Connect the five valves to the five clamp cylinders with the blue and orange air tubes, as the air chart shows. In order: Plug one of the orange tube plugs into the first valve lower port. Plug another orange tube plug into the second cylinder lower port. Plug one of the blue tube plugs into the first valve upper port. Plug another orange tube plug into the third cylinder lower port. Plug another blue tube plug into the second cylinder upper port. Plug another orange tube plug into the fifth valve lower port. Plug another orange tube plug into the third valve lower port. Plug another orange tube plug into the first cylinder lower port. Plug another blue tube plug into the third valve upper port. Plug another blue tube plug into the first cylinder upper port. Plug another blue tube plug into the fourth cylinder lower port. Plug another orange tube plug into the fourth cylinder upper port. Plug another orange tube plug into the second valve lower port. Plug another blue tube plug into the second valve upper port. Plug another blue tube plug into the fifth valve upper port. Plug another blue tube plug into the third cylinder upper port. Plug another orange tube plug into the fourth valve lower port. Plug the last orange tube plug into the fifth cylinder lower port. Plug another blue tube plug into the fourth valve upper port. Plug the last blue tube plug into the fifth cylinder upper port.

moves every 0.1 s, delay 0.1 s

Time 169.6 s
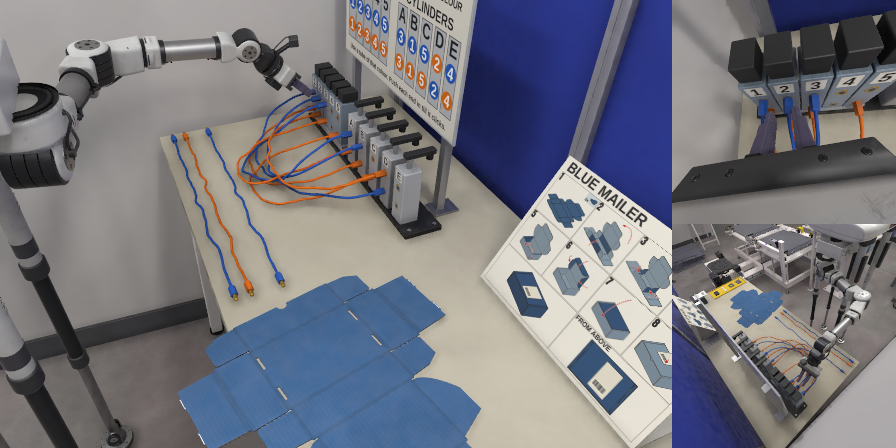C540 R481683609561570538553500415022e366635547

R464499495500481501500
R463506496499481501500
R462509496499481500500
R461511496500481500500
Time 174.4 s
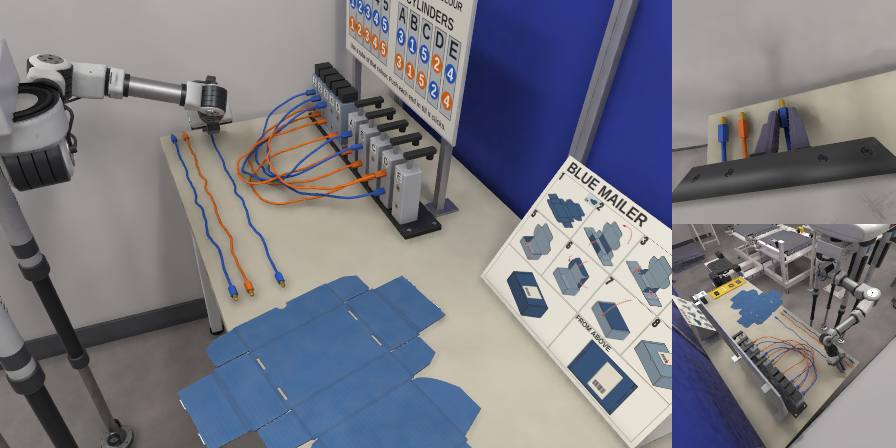C540 R411709607475571566593500535014e343640542

R509451498500512500500
R517455495500514500500
R528469491500517500500
R538484488500518500500
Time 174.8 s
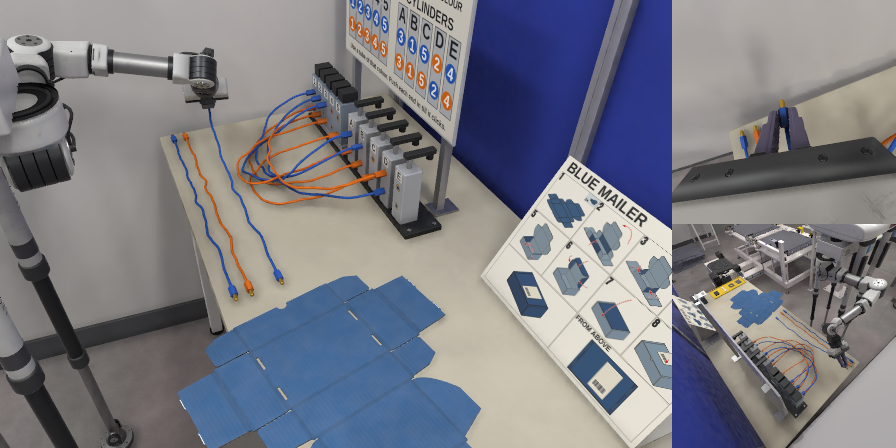C540 R415688606487571569598500519014e338628540

R544493486500518500500
R546496485500519500500
R546497483500519500500e515498505
R546498483500519500500e516497505
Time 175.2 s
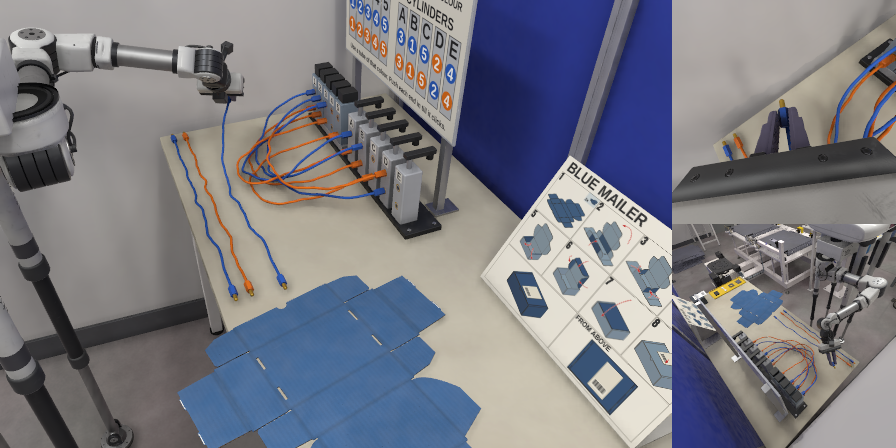C540 R433683600506571570600500491014e342626541

R546498483500519500500e517498505
R546498483499519499500e517501505
R546497482499519499500e518502505
R545497483500519500500e517500504
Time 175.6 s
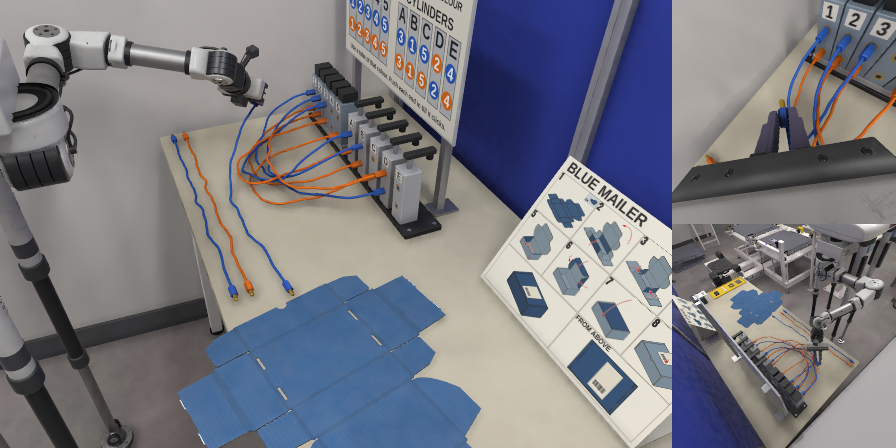C540 R453682592526571566593500464014e349625543

R545497483500519500500
R546497482500519499500
R545497482500519499500
R542499483500519500500
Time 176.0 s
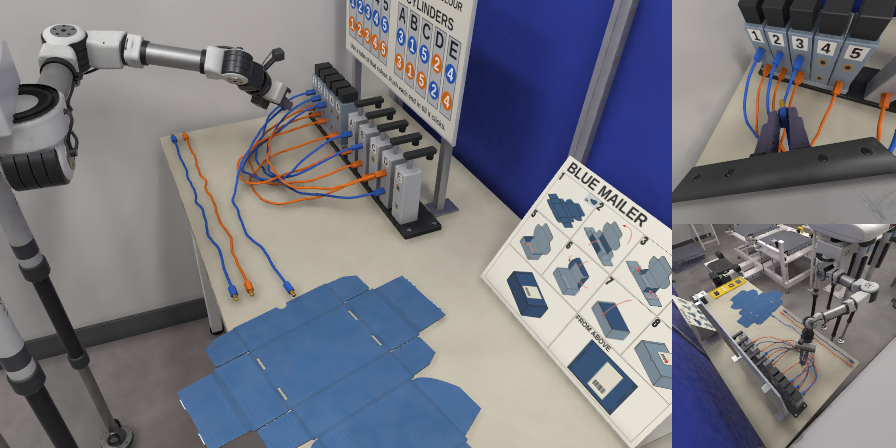C540 R472681585543571556579500439014e358626545

R537503487500518500500
R531508491500518500500e514504502
R524513496500519500500e511507502
R518516500500518499500e505508501
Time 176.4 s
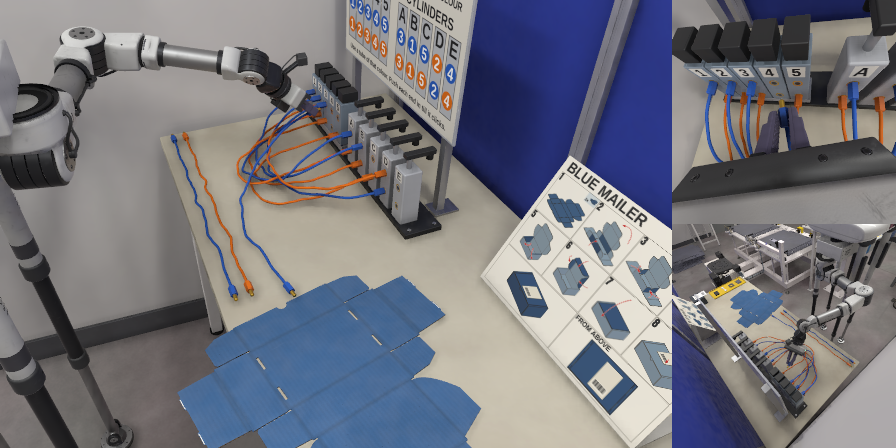C540 R489683579556571542559500420014e366628546

R512515502499515499500e505511501
R507511502499511500500e504509501
R503505501e501502500
R501502500e501501500
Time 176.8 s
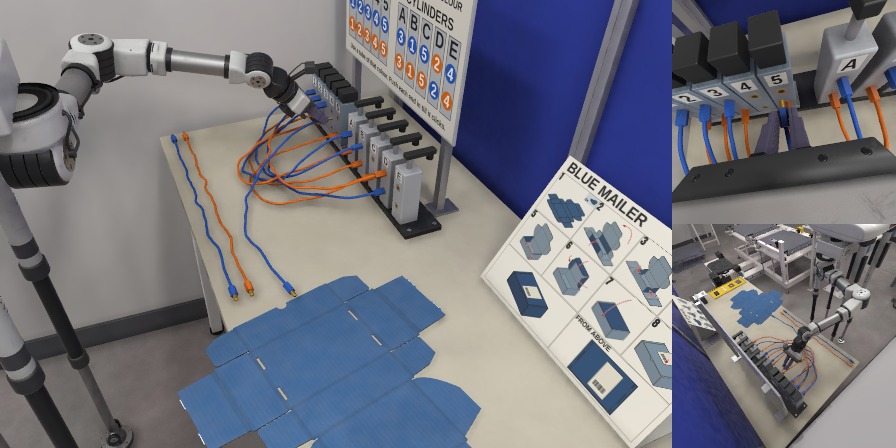C540 R495689579565571528540499408014e369632547

Re501501500
hold
hold
hold
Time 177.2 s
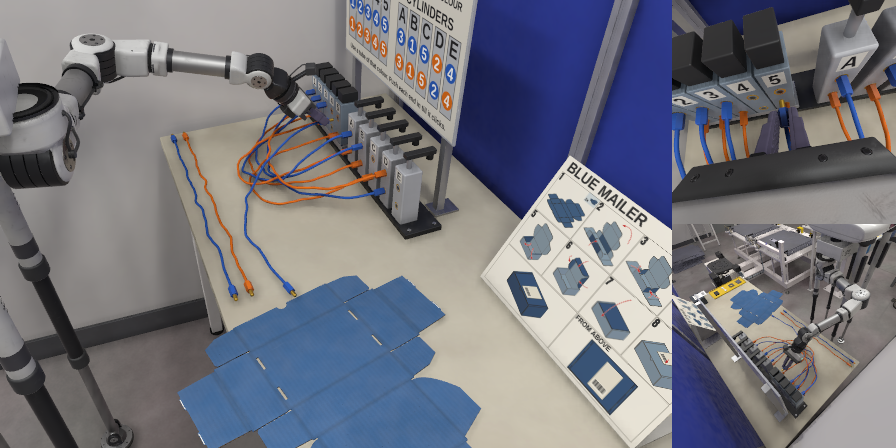C540 R495689579565571527539499408014e369632547

hold
R504499502501501499500
R508498504502502499500
R508499504
R507500503
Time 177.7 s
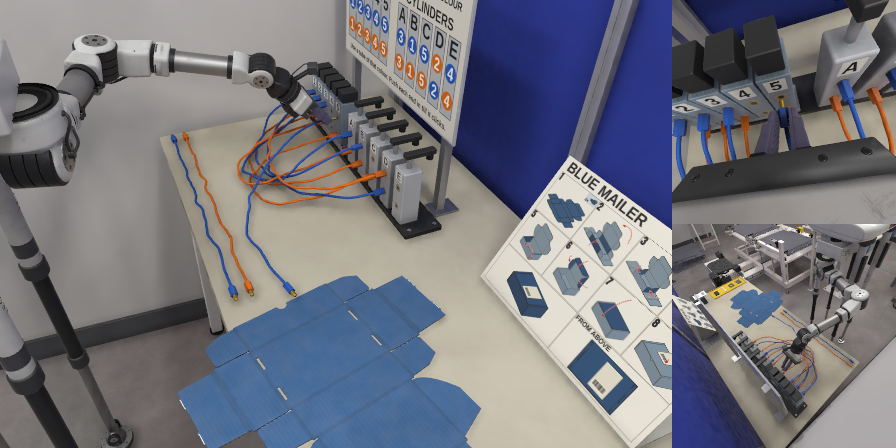C540 R497689580566570527537501407014e370632547

R507500503
R508500503
R509499504500500499500
R509499504
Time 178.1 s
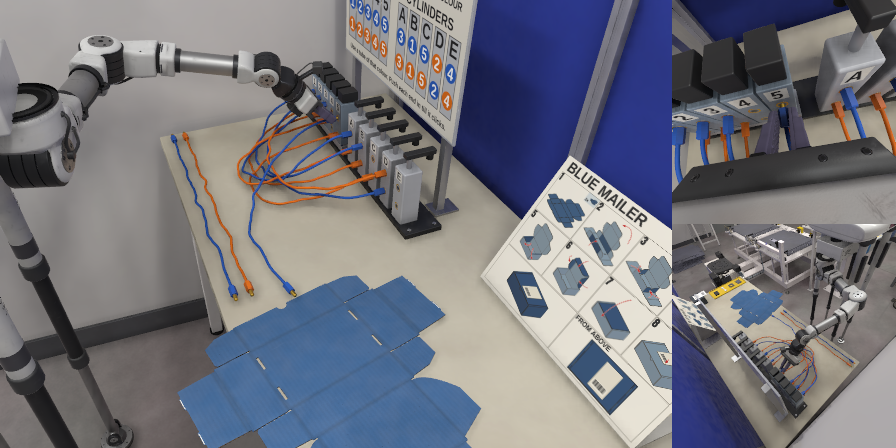C540 R500689581566570527537501407014e374633547

R509499504
R508499504
R506499503
R505499503
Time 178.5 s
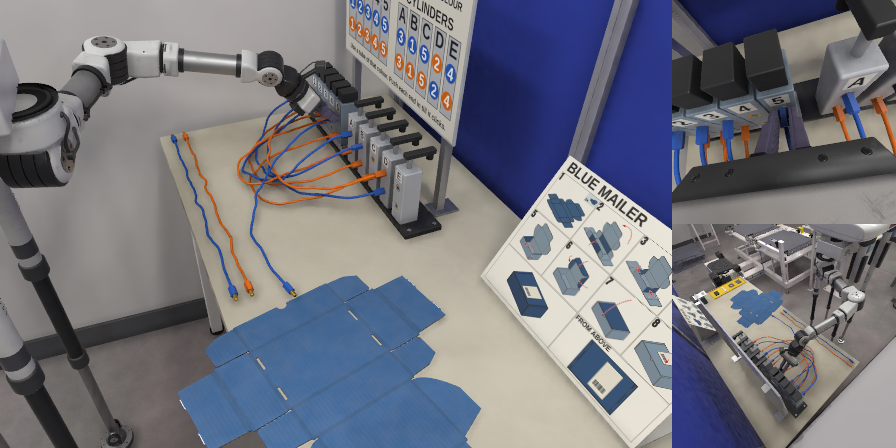C540 R501689582565571526537500407014e376633547

R502499501
R498499500
hold
R498499499
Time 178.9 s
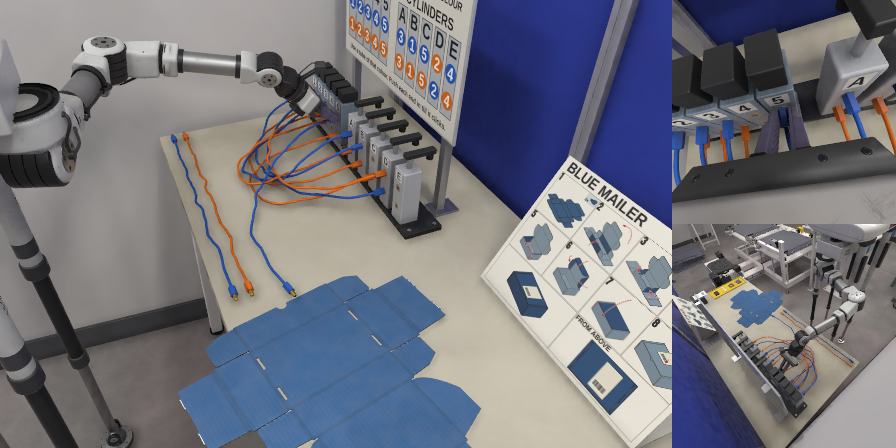C540 R501689581566570527537500407014e375633547

hold
hold
R498499500500500500514
R498499500500500500508
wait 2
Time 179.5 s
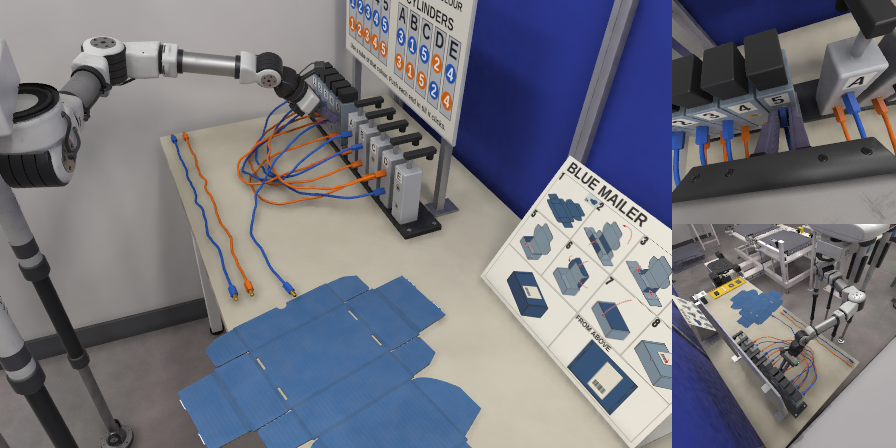C540 R501689582566570527537500407020e375633547

hold
hold
hold
hold
R494493496500503500500
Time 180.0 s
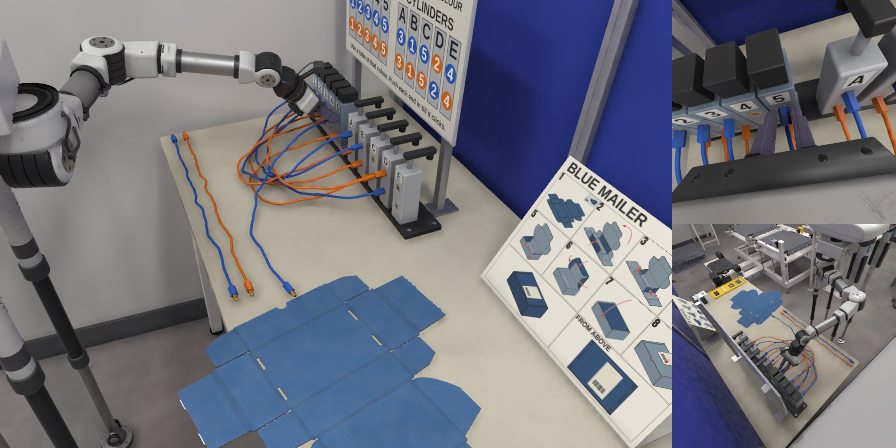C540 R501689581566570527537500407022e374633547

R487486491500507500500
R480480482500512500500
R478480471500515501500
R481489459500515501500
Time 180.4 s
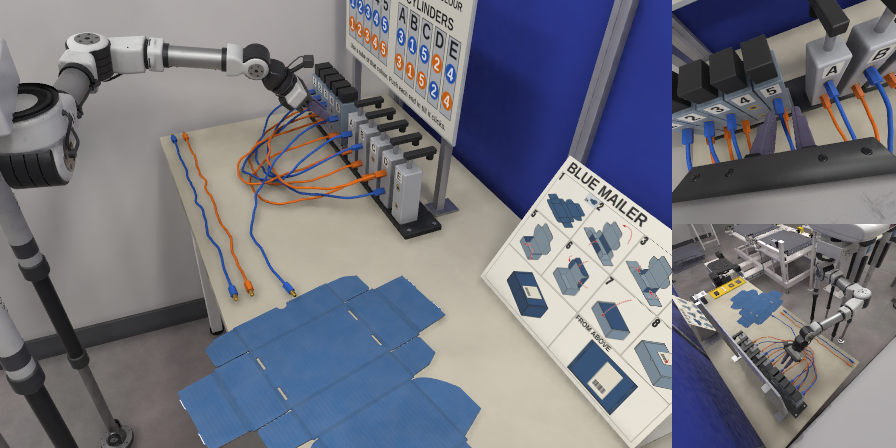C540 R494682576569570519525501403022e367631547

R487499450499515500500
R492506446499514500500
R493508445499513500500
R493508444500513501500
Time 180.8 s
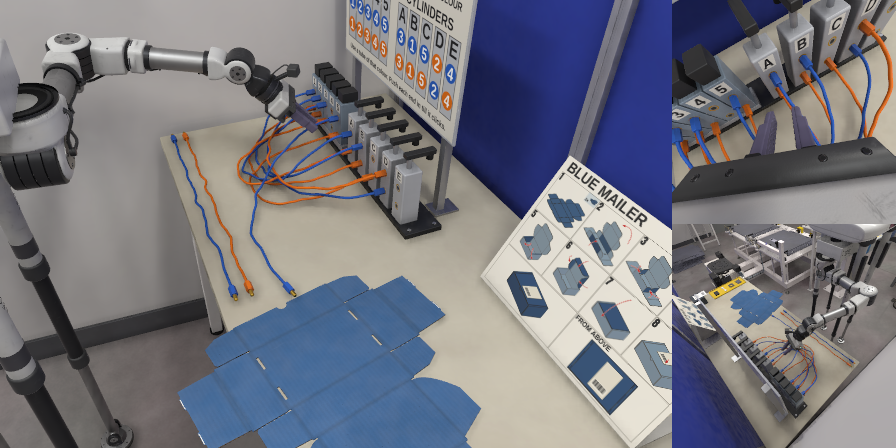C540 R489682555572570504505501400022e357631545

R493508444500513501500
R493508445499513500500
R493508445499513500500
R493508445500513500500
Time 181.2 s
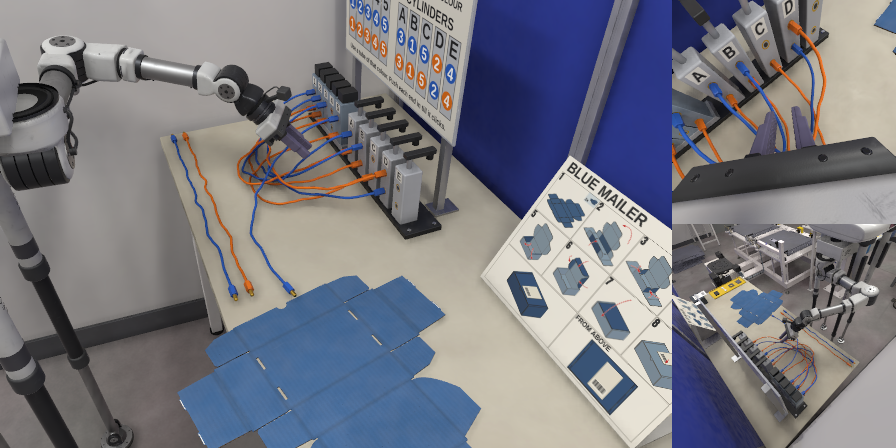C540 R485685531571570490486500401022e354632545

R493508445500512500500
R493508445499512501500e506500502
R493508446499513501500e510501502
R492508446500513500500e511502502
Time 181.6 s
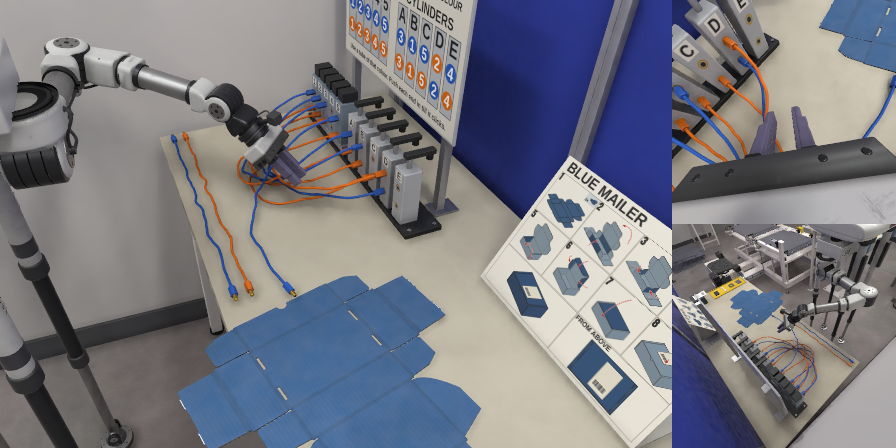C540 R482688507568570477468500405022e356633545

R492508446500512500500
R493506445500513500500
R492507445500513501500
R492508446500512501500
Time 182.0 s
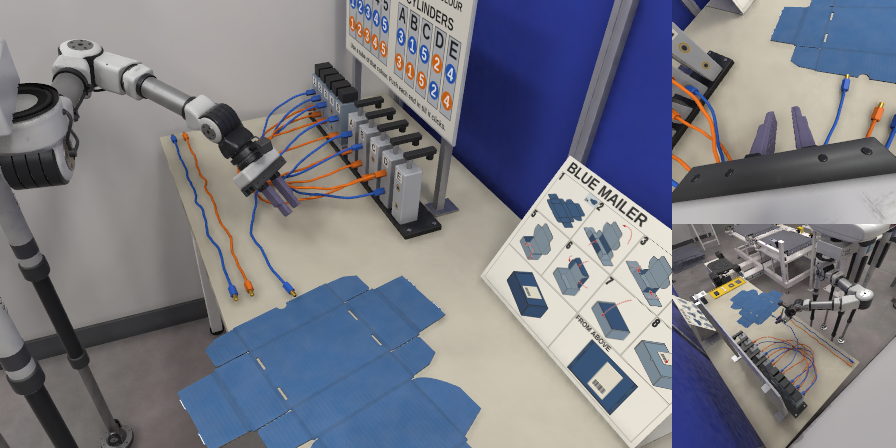C540 R478691483562570465450501413022e362635546

R492509447500513500500
R492512453500515500500
R493516461500516500500
R495521474499517501500
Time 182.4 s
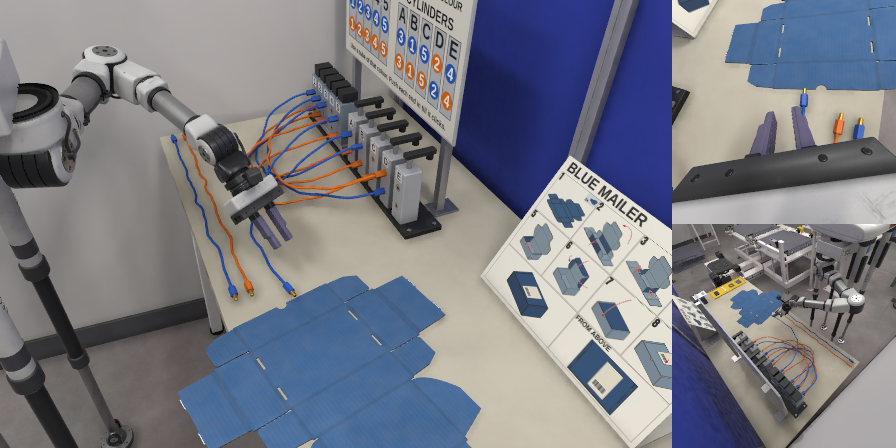C540 R475696462553571454434501425022e374638547

R497524487499517501500
R498520496500513500500e510502499
R498514498500509499500e506503499
R499507499
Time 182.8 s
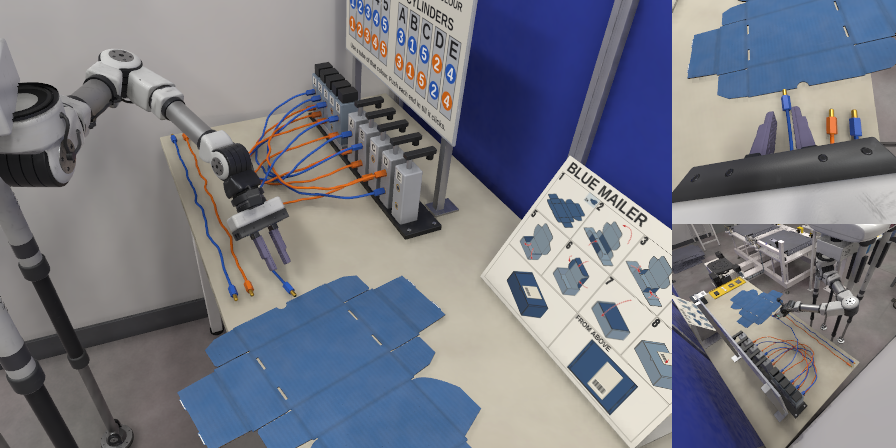C540 R473704456542571443419501441022e381640546

hold
hold
R500500501
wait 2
R500500500500501500500
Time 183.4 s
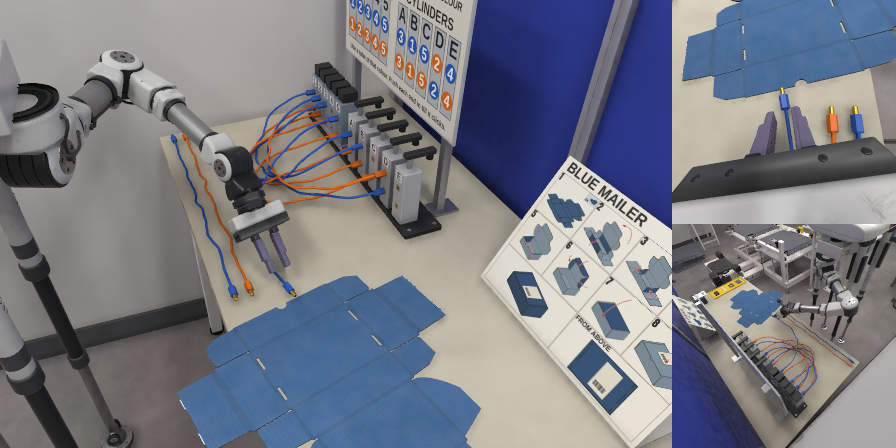C540 R473706456541570442418501443022e381641546

hold
hold
hold
R504503493500500501500
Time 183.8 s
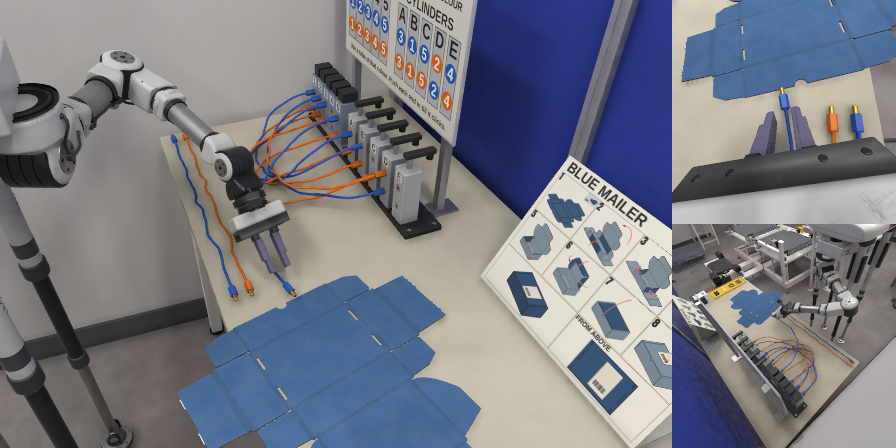C540 R473706456541570442417501444022e381641546

R509507487
R510510484
R509511487
R506511492
